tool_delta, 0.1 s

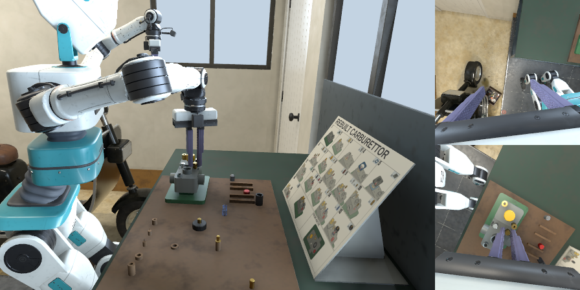R -63 343 930, 0 100 0, 96 0 30, 17. L -279 137 1450, 0 100 0, 22 0 -98, 128. Base. Camera 455, 1 29 96, 100 -2 0

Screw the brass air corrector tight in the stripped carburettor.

R500500500500500496500 L500500500 B500500500
